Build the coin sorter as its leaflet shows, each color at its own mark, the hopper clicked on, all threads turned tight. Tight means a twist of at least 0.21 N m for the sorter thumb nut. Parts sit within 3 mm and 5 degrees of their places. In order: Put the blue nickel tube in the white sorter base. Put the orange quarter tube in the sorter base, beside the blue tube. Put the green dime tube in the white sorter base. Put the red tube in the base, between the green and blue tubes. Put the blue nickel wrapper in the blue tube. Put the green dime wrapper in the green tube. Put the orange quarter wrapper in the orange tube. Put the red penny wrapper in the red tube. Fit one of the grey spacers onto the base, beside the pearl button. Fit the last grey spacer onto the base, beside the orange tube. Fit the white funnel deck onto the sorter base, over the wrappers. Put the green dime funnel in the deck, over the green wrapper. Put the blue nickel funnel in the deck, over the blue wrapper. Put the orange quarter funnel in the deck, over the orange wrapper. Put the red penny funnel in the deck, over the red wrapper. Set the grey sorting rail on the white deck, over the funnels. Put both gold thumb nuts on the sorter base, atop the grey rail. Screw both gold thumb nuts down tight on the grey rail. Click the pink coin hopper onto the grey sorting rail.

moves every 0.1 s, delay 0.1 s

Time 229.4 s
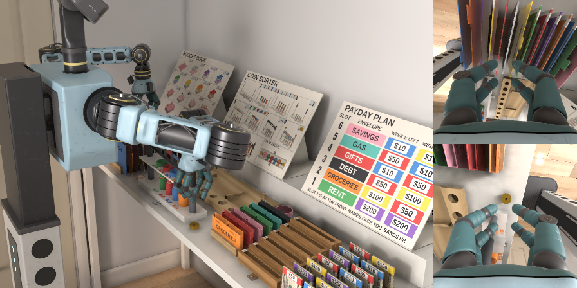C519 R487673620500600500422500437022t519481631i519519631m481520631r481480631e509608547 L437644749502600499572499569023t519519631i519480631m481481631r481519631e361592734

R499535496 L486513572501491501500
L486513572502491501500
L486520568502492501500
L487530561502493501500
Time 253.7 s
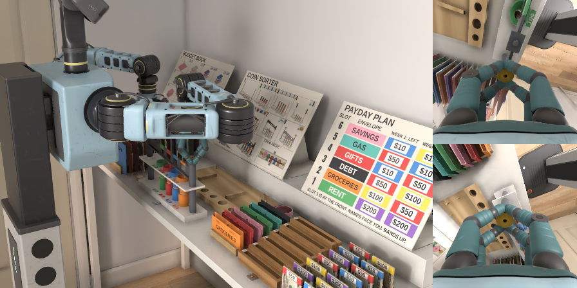C519 R486645636501600499400501504000t519494630i519506630m481507629r481494629e514595566 L446645700500600500419500441000t519506629i519494630m481496629r481506629e380590737

R499498499500575500500t499493500i500505500m500505500r500495500 L499499498500575500500t499508501i500495500m500494500r500505500
R499499499500556500500t499487502i500512502m500512502r500488502 L499499498500556500500t499513502i500488502m500486502r500512502
R499499499500534500500t500487502i500513502m500513502r500487502 Lt499513502i500487502m500485502r500513502
Rt500491501i500512501r500488502 Lt500510501i500489501m500486501r500511501
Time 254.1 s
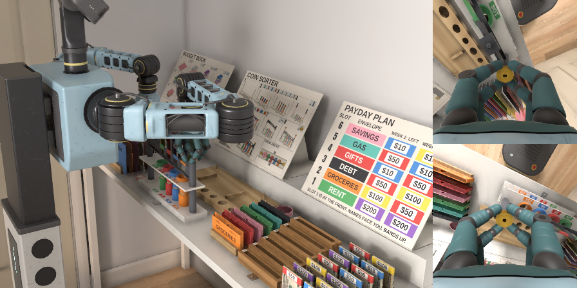C519 R485645636500600499423501564016t518483631i519515631m481516631r481485631e514595566 L446645700500600500400500502016t518517631i519485631m481485631r481515631e380589737

Rt500497500i500506501m500504501r500493501 Lt500503500i500495500m500492500r500505500
Ri500501500m500501500r500498500 Li500499500m500498500r500501500
Rt500501500r500501500 Lm500501500
R499499499500496500500 L499499499500497500500t500499500m500502500
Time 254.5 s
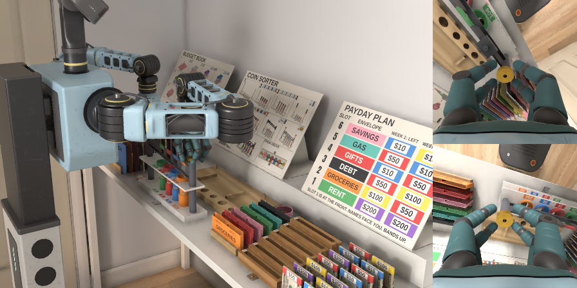C519 R485645636500600499427501568024t518480631i519520631m481520631r481479631e514595566 L446645700500600500400500506024t518520631i519480631m481479631r481520631e380589737

R499499499500477500500 L499499499500477500500
R499499499500454500500 L499499499500455500500
R500500499500436501500 L499499499501436500500
R500500499500426501500e500499499 L499499499501427500500e501498500
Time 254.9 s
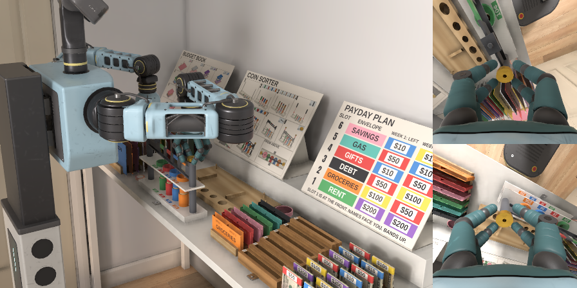C519 R485645636500600499408501538023t518480631i519520631m481519631r481480631e514595566 L446645700500600500404500472023t518520631i519481631m481480631r481520631e380589737

R500500499500423501500 L499499499501423500500
R499500499500422501500 L500499499500422500500
R499499499501422501500 L499500499500421500500
R499499499501421501500 L499500499500421500500e500498500
